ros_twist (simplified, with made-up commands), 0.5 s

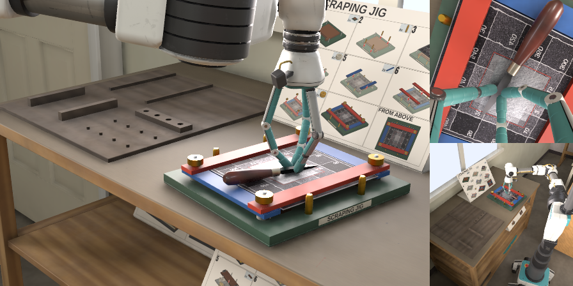R 469 -527 50, -3 1 -100, 47 88 0, 4, tips 0 -14 198, 3 4 199, -5 3 199. Base. Camera -529 -984 508, 79 49 -36, 52 -85 0

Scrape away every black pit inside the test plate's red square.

twist: {linear: {x: 0.035, y: 0.097, z: -0.003}, angular: {x: 0.01, y: -0.01, z: 0.82}}
gripper: {position: 0.000}
thumb: {thumb_x: 0.000, thumb_y: 0.000, thumb_z: 0.000}
index: {index_x: 0.000, index_y: 0.000, index_z: 0.000}
middle: {middle_x: 0.000, middle_y: 0.000, middle_z: 0.000}
cmd_vel: {linear: {x: 0.000, y: -0.001}, angular: {z: 0.000}}
